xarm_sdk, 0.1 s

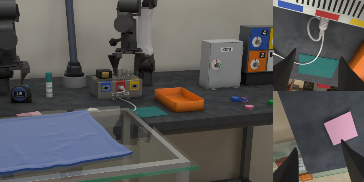R 397 -294 921, -9 4 -100, 3 100 3, 75. L 294 131 912, 17 -3 -99, -1 100 -3, 75. Camera 1872 -383 1263, -91 32 -25, 33 94 2
right.set_servo_cartesian([397.2, -294.0, 921.1, 178.1, -5.0, 178.6])
right.set_gripper_position(850)
left.set_servo_cartesian([293.7, 130.9, 911.8, -178.0, 9.5, -178.9])
left.set_gripper_position(847)

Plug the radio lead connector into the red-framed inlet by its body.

right.set_servo_cartesian([397.2, -293.9, 921.1, 178.1, -5.0, 178.6])
left.set_servo_cartesian([300.1, 131.9, 922.7, -178.3, 9.3, -179.0])
left.set_gripper_position(846)
